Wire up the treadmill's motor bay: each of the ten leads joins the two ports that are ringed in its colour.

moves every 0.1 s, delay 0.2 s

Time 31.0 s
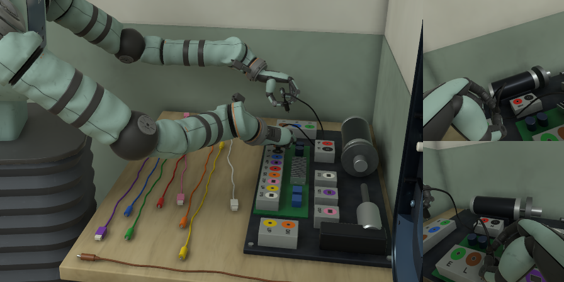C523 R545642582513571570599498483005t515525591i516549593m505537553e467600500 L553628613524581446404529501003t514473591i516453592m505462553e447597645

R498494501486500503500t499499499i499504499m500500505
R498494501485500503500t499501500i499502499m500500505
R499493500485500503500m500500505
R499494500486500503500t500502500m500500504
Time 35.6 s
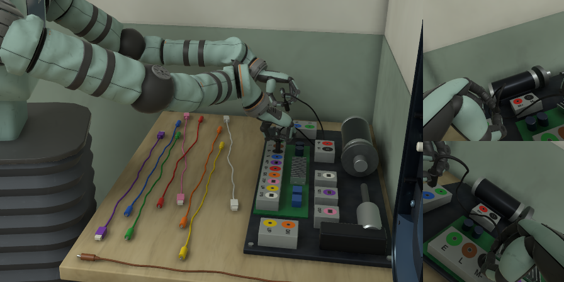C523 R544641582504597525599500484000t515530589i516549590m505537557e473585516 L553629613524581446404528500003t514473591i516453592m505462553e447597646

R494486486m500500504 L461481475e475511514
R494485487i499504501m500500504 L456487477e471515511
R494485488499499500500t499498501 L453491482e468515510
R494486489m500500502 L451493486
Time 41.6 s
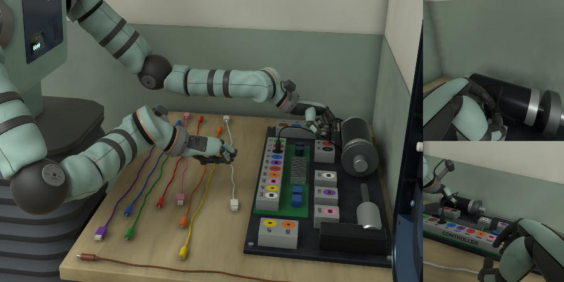C523 R508636544536579550592476470011t514523591i515556591m505537562e433608465 L576636585543566439418500442003t514473591i516453592m505462553e467608622

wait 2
R500498501 L499499501
Lt502481488
hold
L499498500
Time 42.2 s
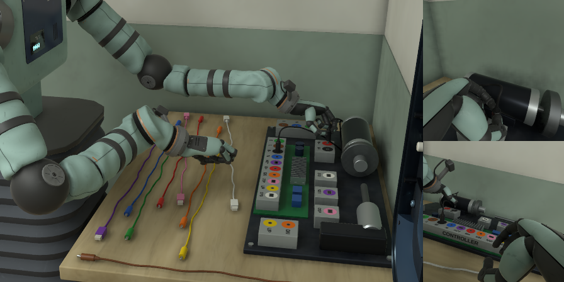C523 R508636544536579550592476470011t514523591i515556591m505537562e433608465 L576637585543567439418500442003t514473591i516453592m505462553e467608622

hold
hold
hold
hold
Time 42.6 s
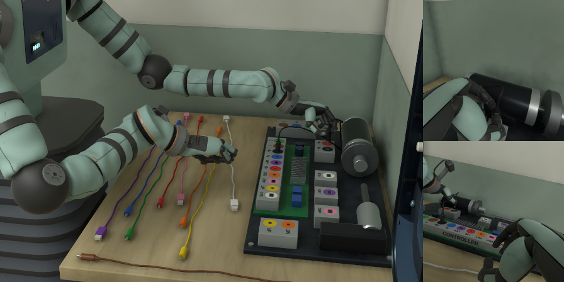C523 R508636544536579550592476470011t514523591i515556591m505537562e433608465 L576637585543567439418500442002t513472590i516452593m505462553e467608622

hold
hold
R518491501505501504500
R537483503510502508500e529482506
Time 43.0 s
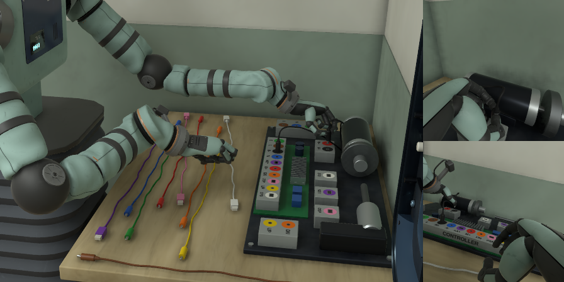C523 R508636544536579550592476470011t514523591i515556591m505537562e433608465 L576637585543567439418500442002t512472590i516452593m505462553e467608622

R543480504512502510500e534476508
R543480503512502510500e532475509 Lt505483490i504519485
R543479503512502510500
R542480503511502510500
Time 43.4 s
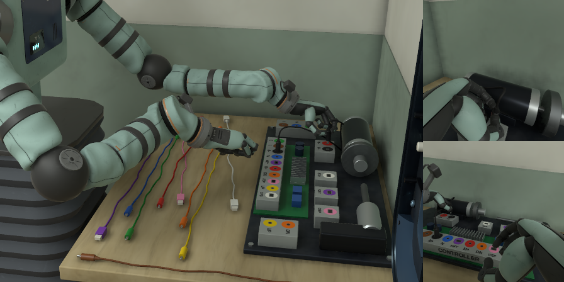C523 R524629546528575560594492466011t514523591i515556591m505537562e446599468 L576637585543567439418500442002t511471590i516452593m505462553e467608622

R542480503511502510500
R542480503512502510500
R542480502512502510500
R539481502510502509500
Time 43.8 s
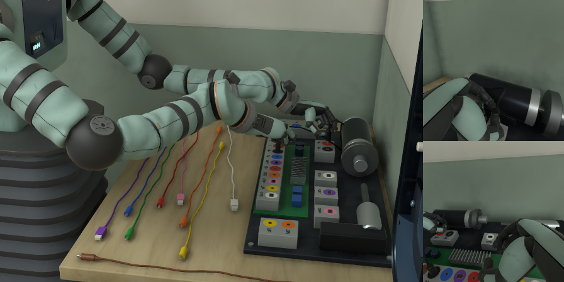C523 R543621548519567572592513464011t514523591i515556591m505537562e459588476 L576637585543567439418500442002t511472590i515452593m505462553e466608622

R524487502506502506500
R507495500502501502500
R498498499
hold
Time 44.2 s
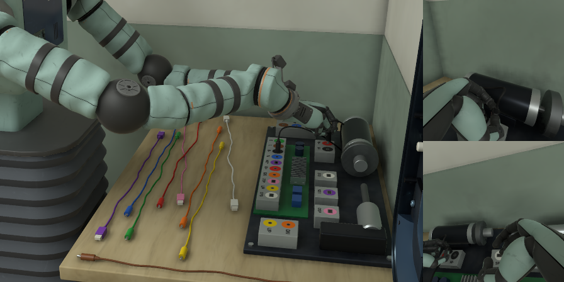C523 R556615550513559580589529464011t514523591i515556591m505537562e465580484 L576637585543567439418500442002t511472590i515452593m505462553e466608622

L499498499500500501500
L500501499499500502500
L500504499497499503500t506482490
L499504499
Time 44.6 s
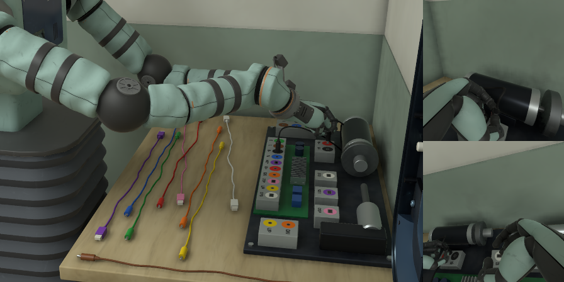C523 R556615549513559580589528464011t514523591i515556591m505537562e465580484 L576637585543567439418499442002t511472590i515452593m505462553e467608621

L499503499499500501500
L498503500t506481489i505520485
L498502500
L499501500
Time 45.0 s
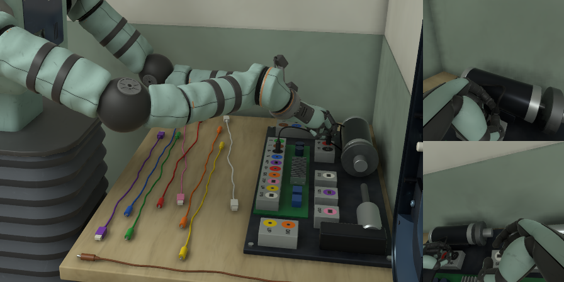C523 R556615549513559579589528464011t514523591i515556591m505537562e465580484 L576639585541566437419496442002t512472590i515452593m505462553e467607621

L499500500
hold
hold
L498501500498500499500t505477485i506523481
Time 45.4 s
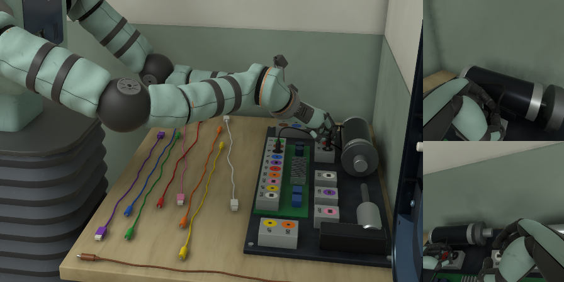C523 R556615549513559579589528464011t514523591i515556591m505537562e465580484 L576640585541566437419496442002t513472590i515452593m505462553e467607621

L498502501497500498500t506472479i507527474
L498502501498500498500t507471478i508527473
L499503500t507471477
L499504499i508528472
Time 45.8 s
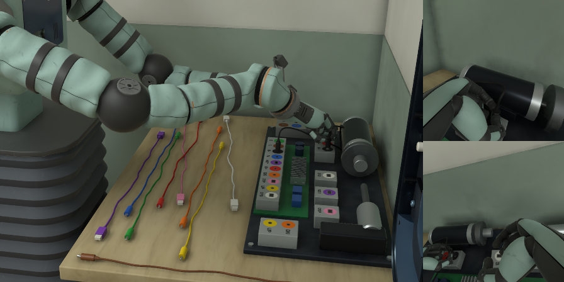C523 R556615549513559579589528464011t514523591i515556591m505537562e465580484 L576641585542564436419496442002t513472590i515452593m505462553e467608621

hold
Lt506471477
L499502500
hold
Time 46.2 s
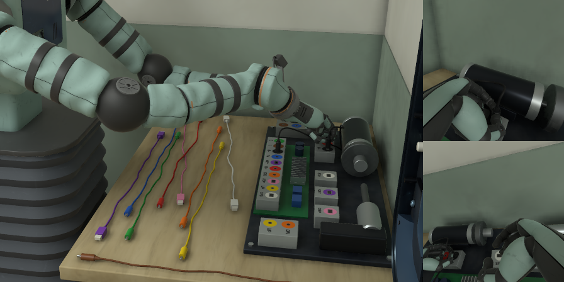C523 R556615549513559579589528464011t514523591i515556591m505537562e465580484 L576642585543563435419496442002t513471591i515452593m505462553e467608621

hold
L499500500i507528473
L499498500t505477484i506523480m500500502
Lt503491495i502508493m500501506
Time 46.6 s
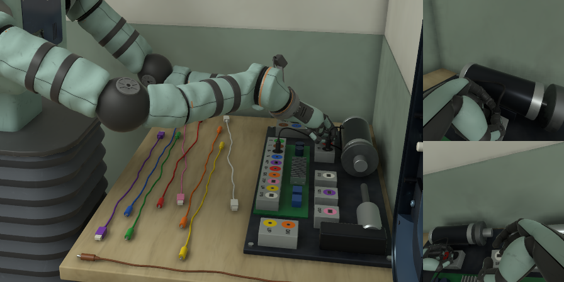C523 R556615549513559579589528464011t514523591i515556591m505537562e465580484 L576642585543563435419496442002t513471591i515452593m505462553e467608621

L499497499501500501500t502502500i500496498m500500507
L499496499506500504500t501503500i499494498m500500505
L499493499511500506500t501504500i499494499m500500504
L499493499513500508500t501503500i499496500
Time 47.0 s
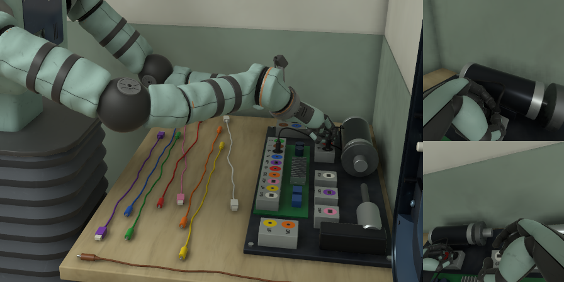C523 R556615549513559579589528464011t514523591i515556591m505537562e465580484 L576642585541567438419495442004t514473591i516449592m505463560e468607620

L499494499514500509500i499499500
L499494499514501509500t500500501m500500501
L499494499514501508500t500499500i500501500
L499494499514500508500
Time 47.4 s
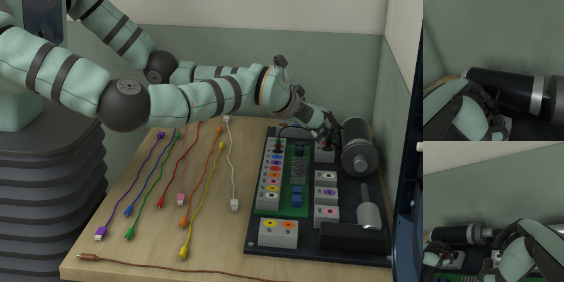C523 R556615549513559579589528464011t514523591i515556591m505537562e465580484 L576640585531583453419497442008t515476591i515446591m505463562e472603617

L499494498514500509500
L499495498515500509500
L499495499514501508500
L499495499508501505500
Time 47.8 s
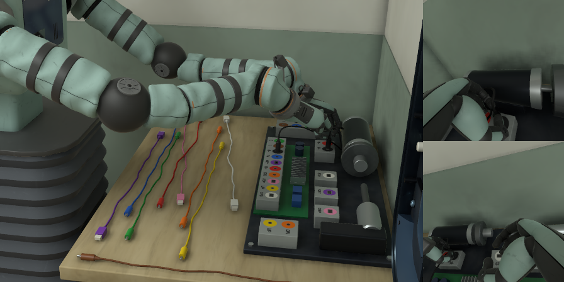C523 R556615549513559579589528464011t514523591i515556591m505537562e465580484 L576639585519594472419499442007t515475591i515446591m505463562e478596611

hold
hold
L498498501
hold
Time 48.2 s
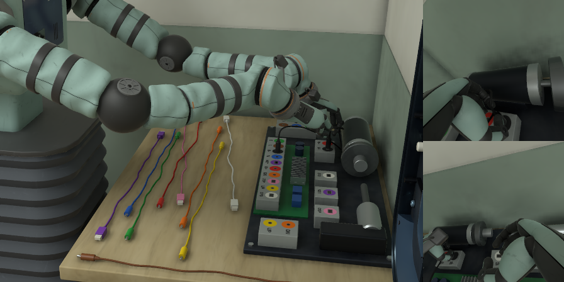C523 R556615549513559579589528464011t514523591i515556591m505537562e465580484 L576638585514597479418499442007t515475591i515446591m505463562e480592608

hold
L498498500
L497498501
hold
hold
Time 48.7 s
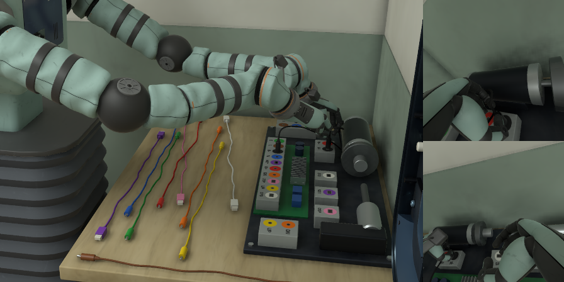C523 R556615549513559579589528464011t514523591i515556591m505537562e465580484 L575639585514597479418499442007t515475591i515446591m505463562e479593608

L498498500
hold
L499498499t500496500i501505500
L501498499501499499500
L501497499
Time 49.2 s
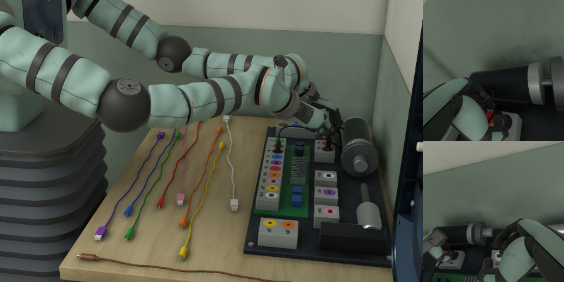C523 R556615549513559579589528464011t514523591i515556591m505537562e465580484 L575639585514597478418499442006t515474591i515447592m505463562e479593608

Li500502500
Lt500502500
Lt500496497i501506497m500500499
Lt500499500i500501500m500501500
Lt500496498i500504498
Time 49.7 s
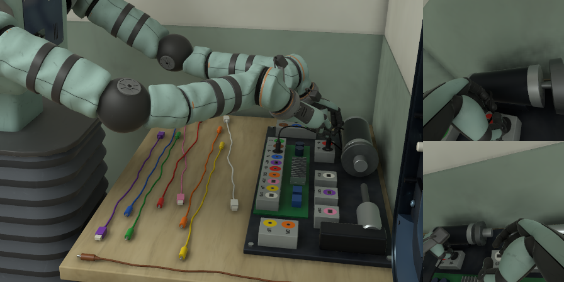C523 R556615549513559579589528464011t514523591i515556591m505537562e465580484 L576638585515597479419500441002t515472591i516452592m505463562e480592608

Lt499500501i499497501m500500501
hold
hold
L498499500t500500501i500499501
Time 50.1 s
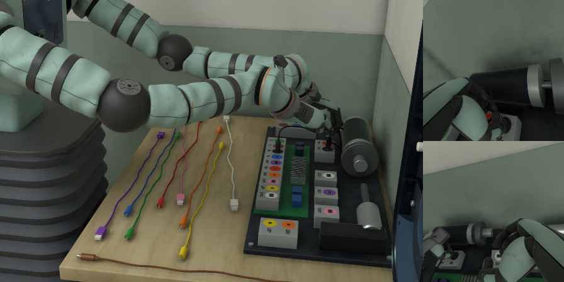C523 R556615549513559579589528464011t514523591i515556591m505537562e465580484 L576638585515597479419500442000t515469590i516454591m505464562e480592608

L497500500
L497501500
L497501500
L497502500
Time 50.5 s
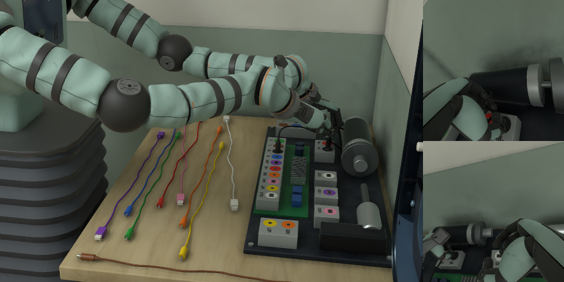C523 R556615549513559579589528464011t514523591i515556591m505537562e465580484 L576639585515597479419500441000t514469591i516452592m505463563e480592608

L498503500
L498505500
L498507500
L499508501
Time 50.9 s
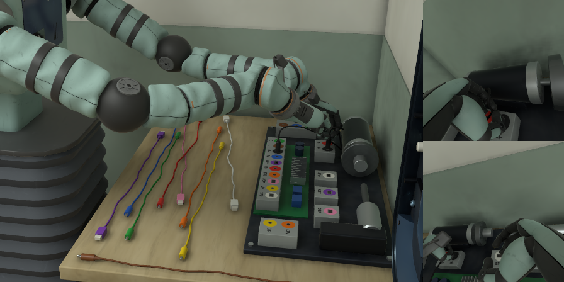C523 R556615549513559579589528464011t514523591i515556591m505537562e465580484 L576640585516597479419501442000t515469590i516452592m505463563e480592607

L499507501
Lt500501501
Lt500497499i500504498m500500498
Lt501493497i501508496m500500497
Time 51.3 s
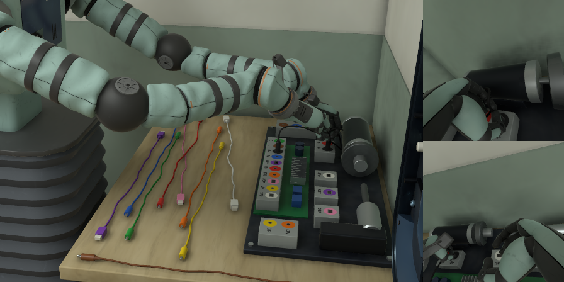C523 R555615549513559580589528464011t514523591i515556591m505537562e465580484 L576641585516597479419501442000t515469589i516452591m505463563e480591607

Lt501488495i502511494
Lt502486494i503513493m500500497
Lt502485493i503514492m500500497
L498505501t501489495i502511494m500500498
L498501500t501496498i501504498m500500501
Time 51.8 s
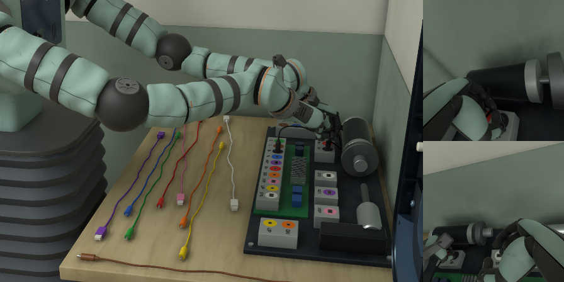C523 R555615549513559579589528464011t514523591i515556591m505537562e465580484 L576641585516597479419501442000t515469589i516452590m505463559e480591607

L498497500500499500500t500501500i501500500
Lt500502500i500499500m500500502
L497495501t500503500i500497500
L489485509t500503500e493513514
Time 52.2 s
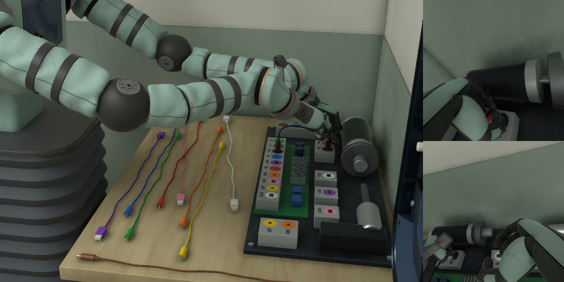C523 R556615549513559579589528464011t514523591i515556591m505537562e465580484 L576641585516597480419501441000t515469589i516452590m506463559e479592607

L480473518501501499500t500505501i499494501m500500501e486523523
L475468521502503500500t500505501i499494501m500500502
L476465519503504501500
L480463514504505502500t499503501
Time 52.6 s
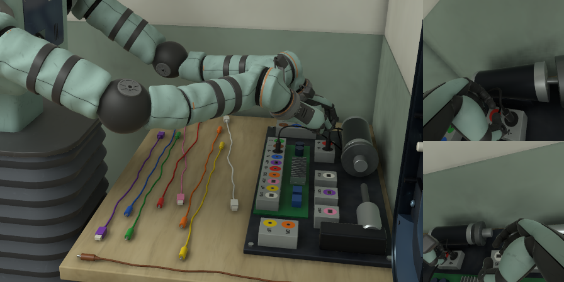C523 R556615549513559579589528464011t514523591i515556591m505537562e465580484 L570633590517597481419502442005t515473589i515447591m506463560e474601615

L486463508505506502500
L492475503
hold
L499497500501501500500m500500501
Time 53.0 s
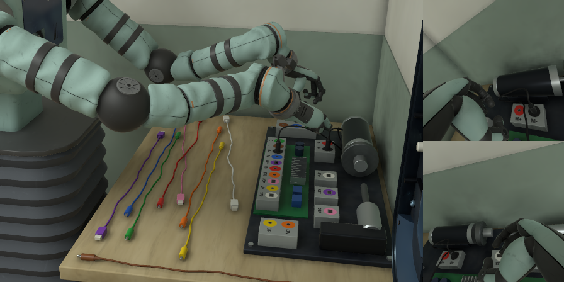C523 R556615549513559579589528464011t514523591i515556591m505537562e465580484 L563619595514598485414504448011t514477590i515444591m506463562e472603617

hold
L498498500500500500500
hold
B500500501
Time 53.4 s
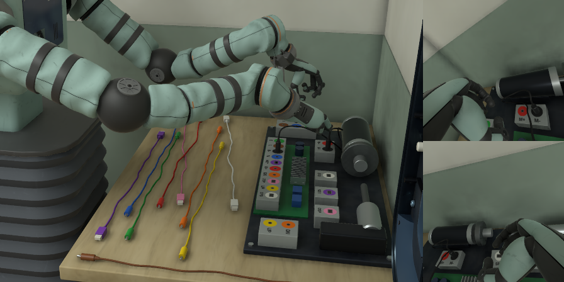C523 R556615549513559579589528464011t514523591i515556591m505537562e465580484 L563618595513598486414504449011t514477590i515444591m505463563e472603617

L499499500 B500496510
B500491527
B500485544
R498498498 B500481555
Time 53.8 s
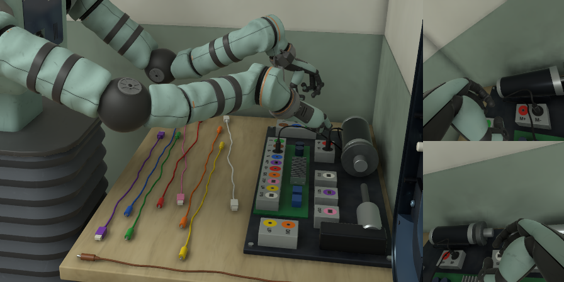C523 R556615552511559580590528466011t514523591i515556591m505537562e468580485 L562618598513598485415504447011t514477590i515444591m505463563e469603618

B500480559
B500481555
B500485544
B500491527
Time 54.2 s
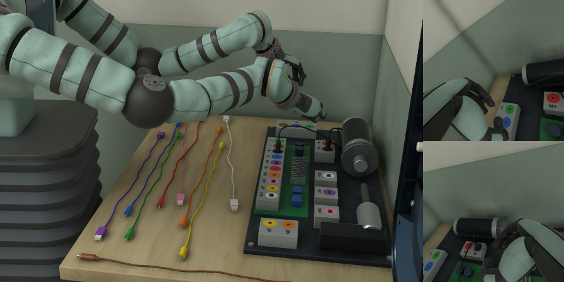C523 R554615570498559581594528481011t514523591i515556591m505537562e478580490 L552618616516598488425504434011t514477590i515444591m505463563e458603621

hold
hold
hold
hold
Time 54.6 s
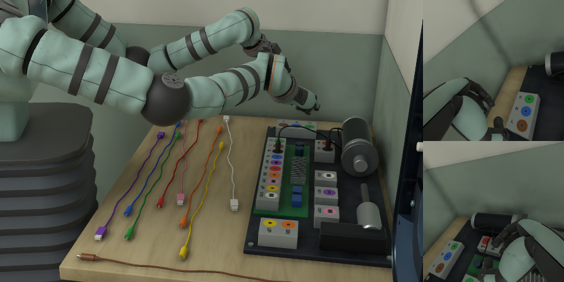C523 R553615577493559580595528488011t514523591i515556591m505537562e481580491 L548618623516598489430504429011t514477590i515444591m505463563e454603621

hold
hold
hold
hold
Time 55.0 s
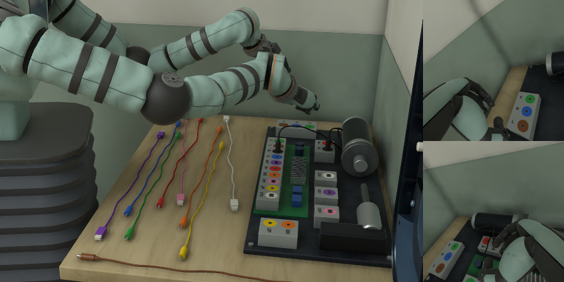C523 R553615578493559580595528488011t514523591i515556591m505537562e481580491 L548618624516598489430504429011t514477590i515444591m505463563e454603621

hold
R496498498492499498500t499497500i499502500 L497499501503504501500t500503500i499497500
R494499495485498496500 L495500503507508503500
R490501491483498496500 L492502506508510504500t500503500
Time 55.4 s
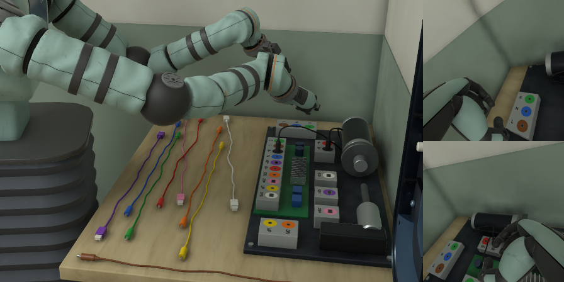C523 R553615577493561579595528487011t514523591i515556591m505537562e482579491 L548618624516598490429504430011t514477590i515444591m505463563e454603622

R486503487482497496500t500499500 L489504509508510504500
R483505482482497496500 L486505512508510504500
R480507479482497496500 L484505515508510504500
R478507476482498497500 L481504517508510504500
